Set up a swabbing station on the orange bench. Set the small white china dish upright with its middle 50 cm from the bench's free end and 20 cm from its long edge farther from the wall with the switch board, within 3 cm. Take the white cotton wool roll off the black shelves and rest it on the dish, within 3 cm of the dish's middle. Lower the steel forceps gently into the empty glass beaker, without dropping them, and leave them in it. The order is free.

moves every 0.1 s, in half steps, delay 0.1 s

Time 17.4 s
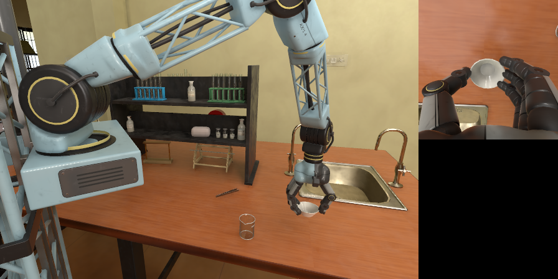C517 R591621441500600500404500529067t500451676i530531678m500542678r470534678e539462392

R561542471
R534554484
R513550494
R502538500
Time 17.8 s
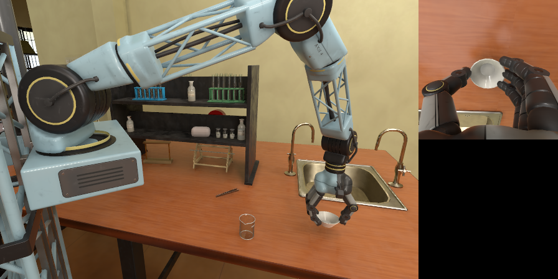C517 R602629436499600500404499529067t500451676i530531678m500542678r470533678e544473389

R498528502
R498518500
hold
hold
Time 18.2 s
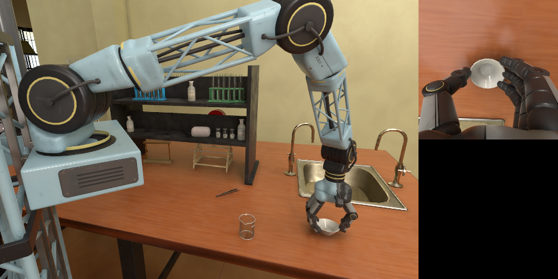C517 R602634436500600500404500529067t500451676i530531678m500542678r470533678e544476390

hold
hold
Rt500504500i500498500m500498500r500497500
R500496500t500499500i500499500m500499500r500499500
Ri500501500m500501500r500501500
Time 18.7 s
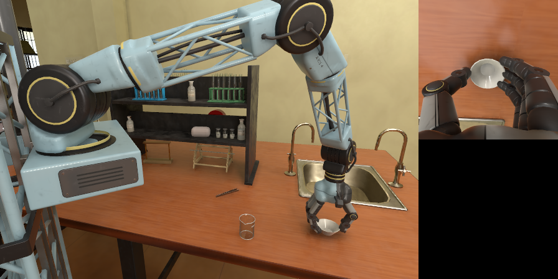C517 R602634436500600500404500529068t500451676i530531678m500542678r470534678e544475390

R500496500t500499500
R500496500i500502500m500502500r500502500
R500494502t500499500i500502500m500502500
R500494500t500495500i500506500m500505500r500506500
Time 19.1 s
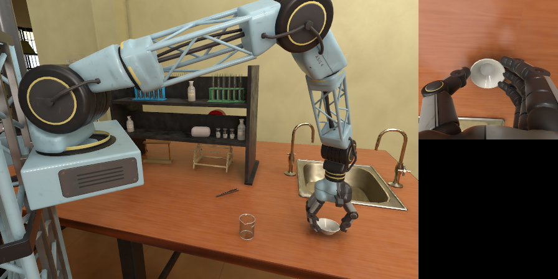C517 R602633436500600500404500529070t500450676i530533678m500543678r470535678e544475390

R500490500t500491500i500513500m500508500r500513500
R500476500t500489500i500518500m500510500r500518500
R498458502t500488500i500520500m500512500r500518500
R493434503t500488500i500518500m500512500r500515500
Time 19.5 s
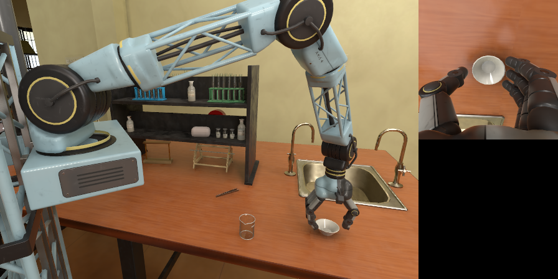C517 R602629437500600500404500529090t500440676i530550679m500554678r470552678e543471390

R486418510502500500500t500487500i500515500m500512500r500513500
R469414525506500499500t500488500i500512500m500511500r500511500
R450422539511500498500t500493500m500507500
R433438552515500499500t500498500
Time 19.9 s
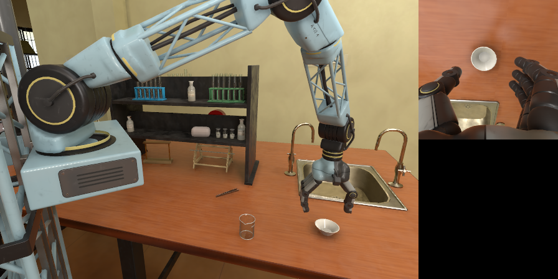C517 R596612441502600504404500530117t500427676i530566679m500567679r470566679e537456387

R421452562519500497500
R414462565519502497500t500502500
R412466567519500497500t500502500
R412466569521500498500t500502500
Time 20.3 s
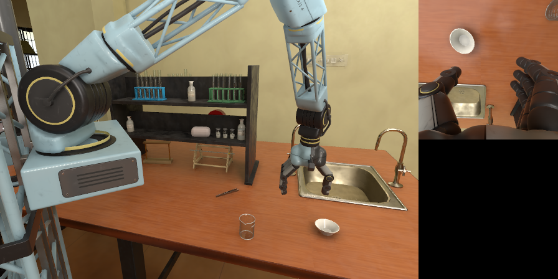C517 R579603454504599517405499530116t500429676i530567679m500568679r470567679e530444388

R414468567521500498500
R414466567521500498500
R414466569519500497500
R414468567519500497500
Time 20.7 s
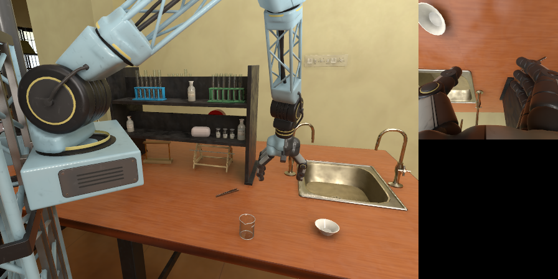C517 R561596468507595530405498530115t500429676i530567679m500568679r470567679e523435391

R414468567519500497500
R414466567521500498500
R412466567521500498500
R412468565521500498500
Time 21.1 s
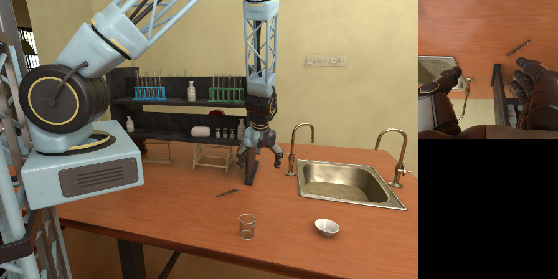C517 R543589482509590543405495531115t500430676i530567679m500568679r470567679e515427398

R414468567519500496500
R414468567519500496500e458472547
R412466569519500497500e461476545
R414466565519500497500e460480547
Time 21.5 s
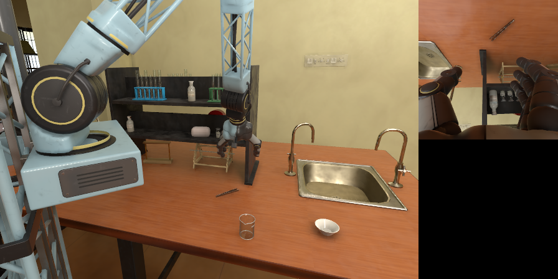C517 R526582496512583554405494531115t500430676i530567679m500568679r470567678e506421408

R414468567519500496500e460482551
R414468569519500496500e460486551
R414468567521500496500e459488553
R416468567521500498500e459490553
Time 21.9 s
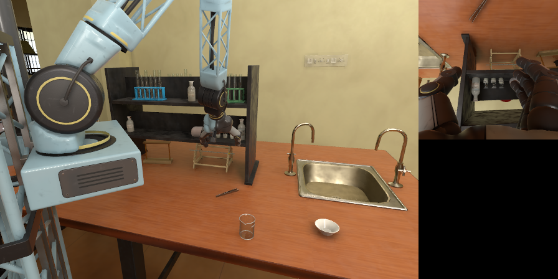C517 R508575511515575565405493530115t500430676i530567679m500568679r470567678e497417419

R416470569519500497500e461494556
R423472575517500497500e463498556
R428476578515500497500e466504559
R437480584513500496500e469508557
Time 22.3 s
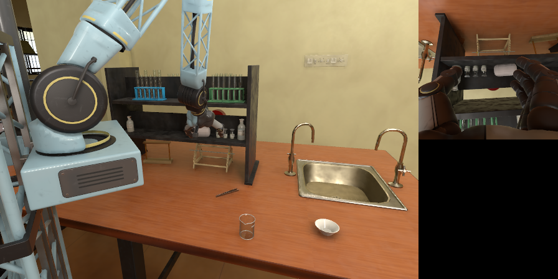C517 R492569526516566573405491529115t500430676i530567679m500568679r470567678e489416431

R445482585511500498500e469510557
R457488586509500498500e471512554
R468492581e477514548
R479496565
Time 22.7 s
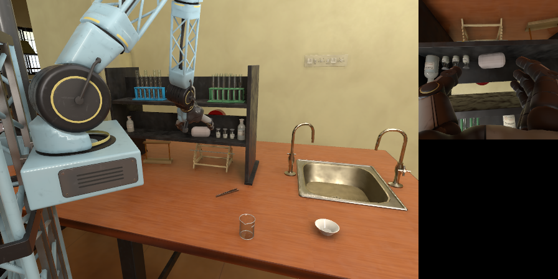C517 R482567543517562577405491529115t500430676i530567679m500568679r470567678e483419442

R489496545
R496498522
hold
hold
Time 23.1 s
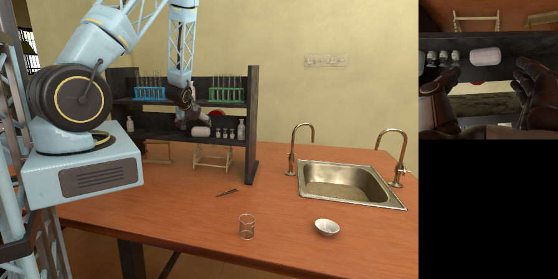C517 R481566550517562577405491529115t500430676i530567679m500568679r470567678e481420446

hold
hold
R504508509
R508518520500502500500
R514528533
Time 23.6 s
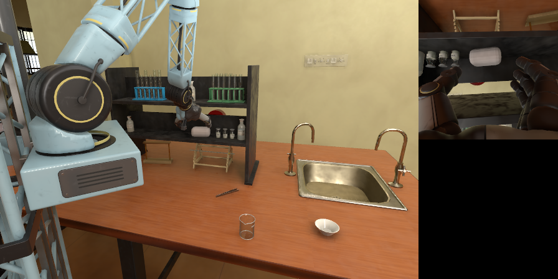C517 R481568552518562577405491529115t500430676i530567679m500568679r470567678e482422448

R515532539500502500500
R517532540
R513530537500502500500
R510528534
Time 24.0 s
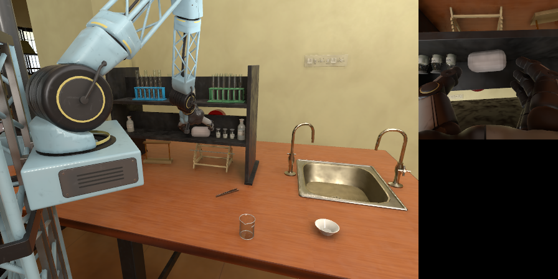C517 R484575560518562576405491530115t500430676i530567679m500568679r470567678e484429455

R509524530
R508522524
R504516519e512522514
R502510513
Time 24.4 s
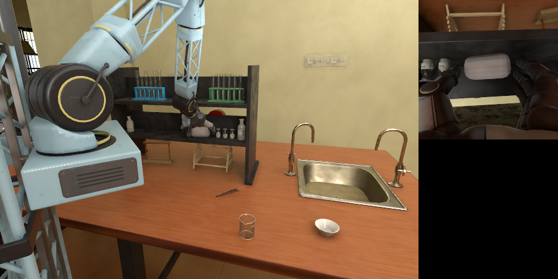C517 R486579565519562576405491531115t500430676i530567679m500568679r470567678e485434459

hold
hold
hold
hold
Rt500502500m500499500r500499500
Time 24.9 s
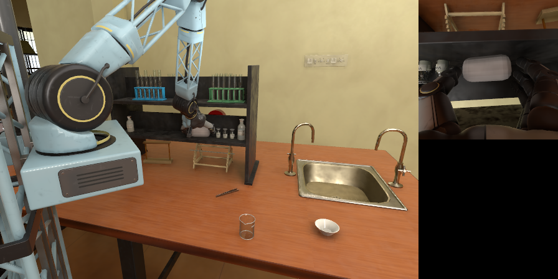C517 R486580566519562576405491531115t500430676i530567679m500568679r470567678e486435460

Rt500505500i500496500m500496500r500496500
Rt500509500i500493500m500493500r500492500
Rt500511500i500490500m500490500r500490500
Rt500509500i500489500m500489500r500489500
Rt500507500i500489500m500489500r500490500
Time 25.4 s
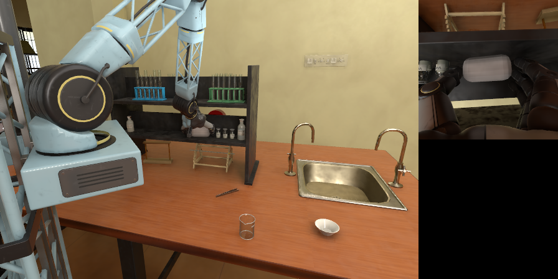C517 R486580566519562576405491531098t500438676i530560679m500560678r470559678e486435460

Rt500505500i500496500m500496500r500496500
Rt500506500i500496500m500496500r500497500
Rt500498500i500499500m500499500
Rt500501500i500496500m500496500r500496500
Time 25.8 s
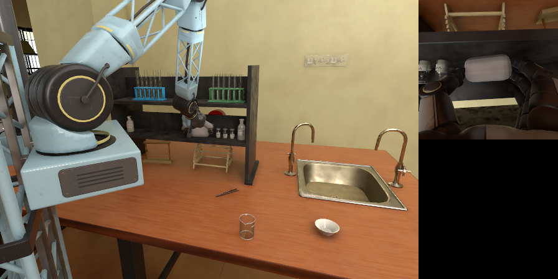C517 R486580566519562576405491531087t500443676i530553679m500554678r470552678e486435460

Rt500505499i500493499m500493499r500493499
hold
R500496498t500507500i500494500m500494500r500495500
R498486489t500507500i500494500m500494500r500495500
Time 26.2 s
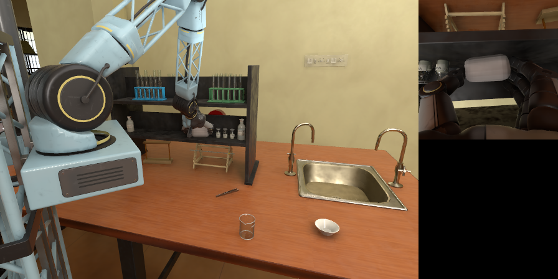C517 R486580566519562576405491531081t500445675i530547678m500549678r470546678e486435459

R494474478t500505500
R485468459t500503500
R481472441m500496500r500498500
R479480431
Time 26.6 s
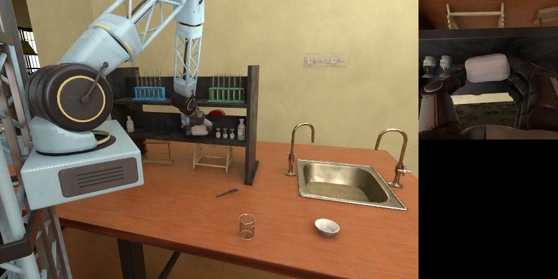C517 R484575560519562576405491531075t500448676i530544678m500546678r470542678e483428454

R479486431t500501500
R482494444
R487496461
hold
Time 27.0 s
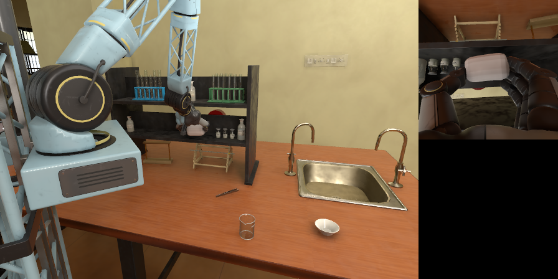C517 R480572547519562576405491531074t500447676i530544678m500545678r470541678e482423449

R499498496t500501500
R500500500
hold
R501500496r500501500
R505500483m500499500e513500486
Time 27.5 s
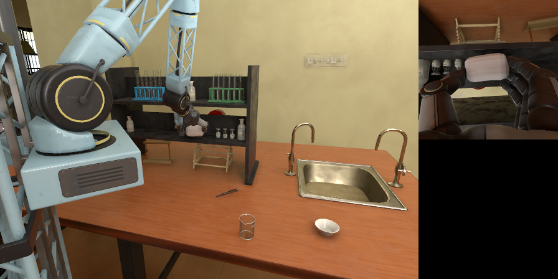C517 R480572546519562576405491531074t500447676i530543678m500544678r470541678e482423449

R513500462
R524500437
R535502421
R545508413500502500500
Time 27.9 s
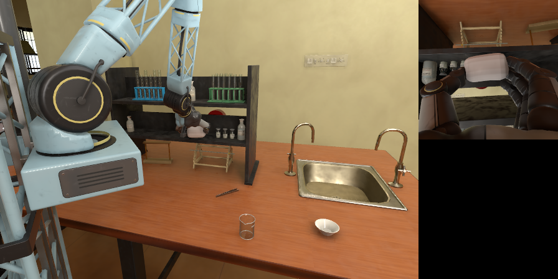C517 R483572536519562576405491531074t500447676i530543678m500545678r470542678e487422442

R558516411500504502500e548504450
R567520417500506502500e554512449
R576524423500508500500e558516452
R581528428500508500500e556520454
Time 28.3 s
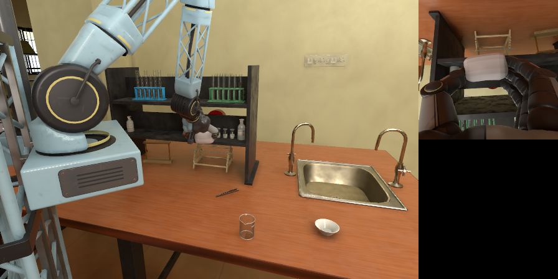C517 R494575521520562576406490533074t500447676i530543678m500545678r470542678e494422434

R584530433500508500500e554522453
R586532433498510500500e552524453
R586532435498510500500
R586530435498510502500
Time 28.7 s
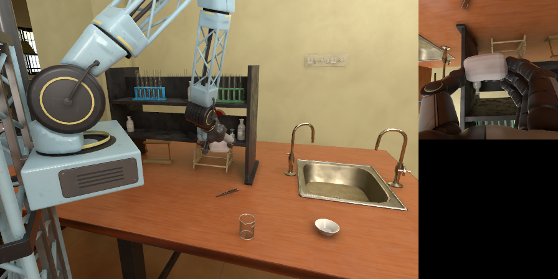C517 R513581505526562574409491540074t500447676i530543678m500545678r470542678e508428422

R586532433500510502500
R584530433500510500500
R586532433498510500500e543528445
R586530435498510500500
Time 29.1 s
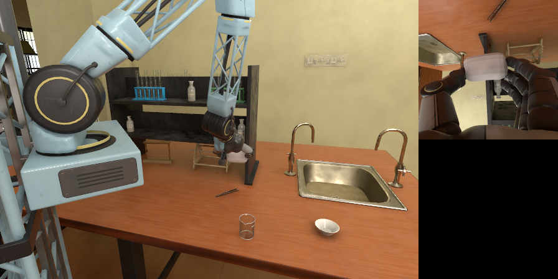C517 R531588491530563572412490546074t500447676i530543678m500545678r470542678e517433411

R586530433498510500500
R584530433500510500500
R584530434500508500500
R586532433498510502500e532530441
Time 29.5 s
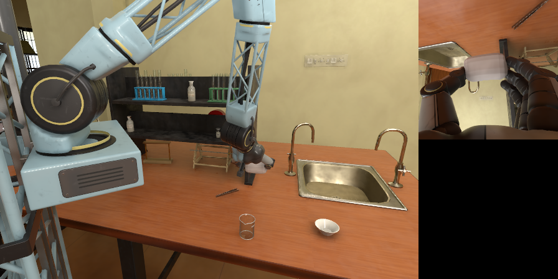C517 R549595478535564569415490552074t500447676i530543678m500545678r470542678e525439400

R588530435498510502500e527530442
R584530434498510500500
R584530433498510500500
R584530434500510500500
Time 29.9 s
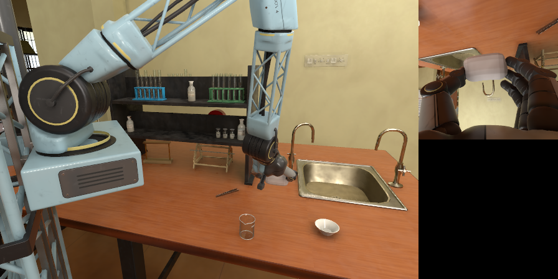C517 R567601464539565566419491557074t500447676i530543678m500545678r470542678e530445389

R586530433500510500500
R586532433498510500500e523536443
R584530434498508500500e521538443
R579534438498508500500
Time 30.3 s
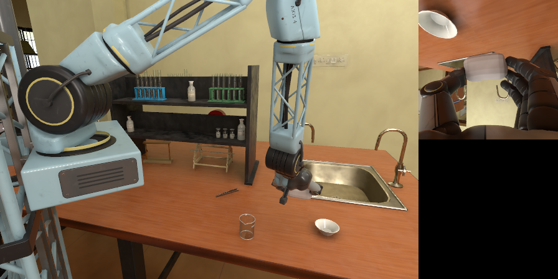C517 R585607451543565563422491563074t500447676i530543678m500545678r470542678e535453378

R574538443500508500500
R562546455500506500500
R546552462500504500500
R529552475
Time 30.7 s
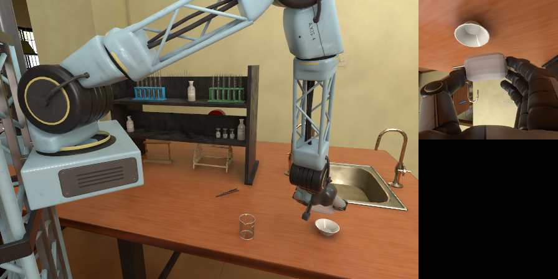C517 R599616440545565561425491566074t500447676i530543678m500545678r470542678e540464370

R517544487
R509534494
R502526498
R500514500
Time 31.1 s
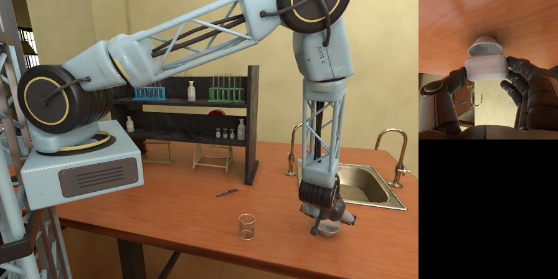C517 R603625437546565561425491566074t500447676i530543678m500545678r470542678e542471370

hold
hold
hold
Rt500498501i500504501m500501501r500504501
Rt500492503i500519502m500512503r500521503
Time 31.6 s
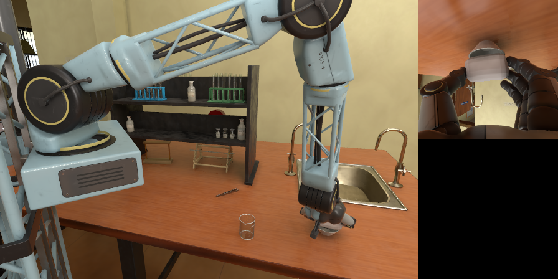C517 R602626437546565560426491566074t500447676i530543678m500545678r470542678e543471370

Rt500472503i500555495m500524503r500547500
Rt500466501i500571482m500538500r500567486
Rt500472499i500555482m500535497r500561477
Rt500484497i500531484r500532484
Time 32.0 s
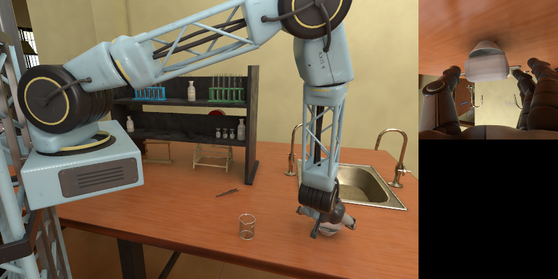C517 R602626437546565560426491566141t500416679i530610667m500581681r470606670e543471370

Rt500492498i500514490r500516489
Rt500494498i500507494r500508493
Rt500495498r500506495
R498490498496500501500t500502499i500502498m500497500e494486497
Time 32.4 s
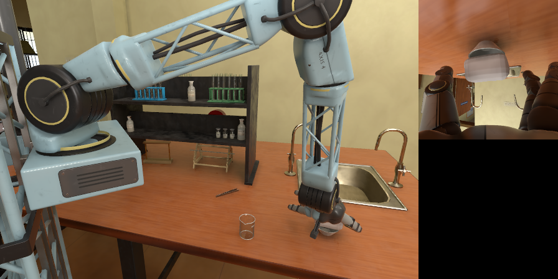C517 R602626437546565560426491566152t500408676i530623658m500590678r470622660e543471370

R493474493491500502500t500506500m500493500e487464506
R485452491485500505500t500510500m500490500
R475432491478500508500t500510499m500490499
R458430504473502511500t500510499m500490499
